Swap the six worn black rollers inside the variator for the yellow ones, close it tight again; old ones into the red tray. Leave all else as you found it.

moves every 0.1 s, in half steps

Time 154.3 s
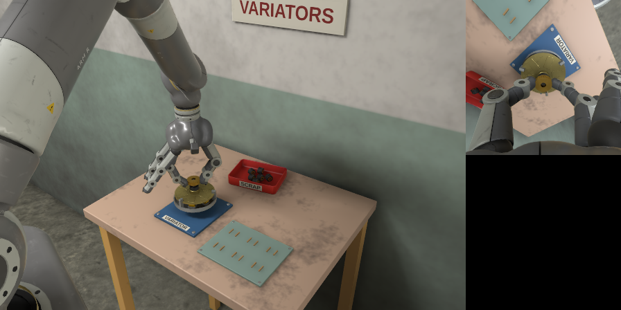C530 R469640464500600500400500492026t500474675i530615665m500524677r470613666e455507390

R500498500500608500500i500492505r500492505
R500498500500606500500i500492505r500493504
R500498500500606500500i500493504r500492504
R501498501499608499500i500492505m500457478r500493504
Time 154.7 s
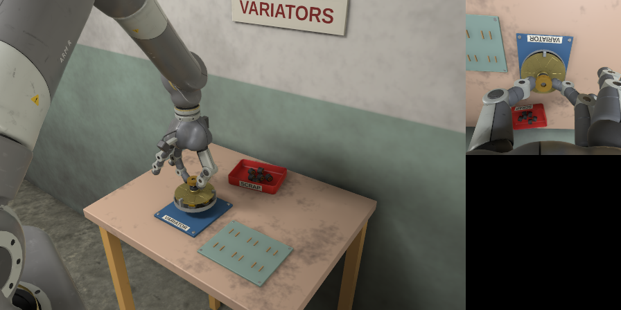C530 R469640464499600500427499569026t500475675i530607670m500524677r470605671e446507392

R501498501499608499500i500492504r500493504e452508512
R500498500500608500500r500493503
R501498499500608500500
R503498500500606500500i500496502
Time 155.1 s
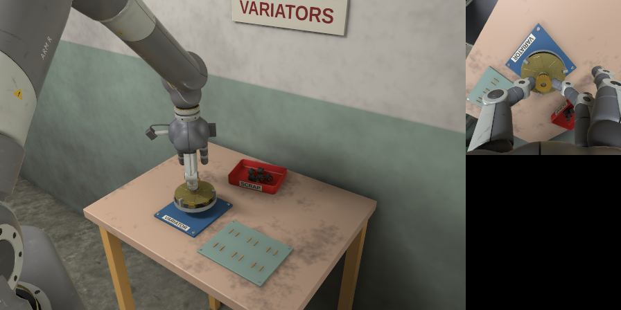C530 R469640464499600500502500600026t500474675i530599675m500524677r470596676e437509395

R503498500499606499500
R501498499499608499500e451516511
R501498499500608500500
R501498499500608500500
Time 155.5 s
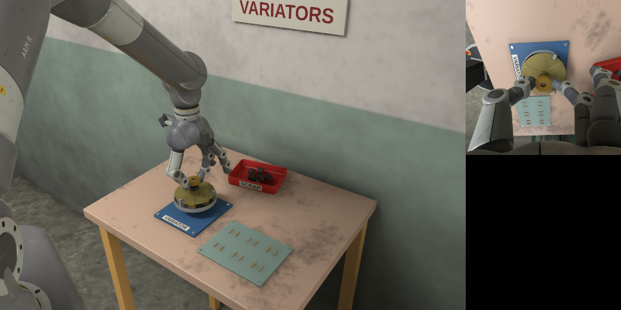C530 R469640464500600500575500566026t500474675i530596676m500524677r470595676e427512397

R503498497500608500500
R503498497500608500500e455526509
R503498497500606500500
R503498497500606500500
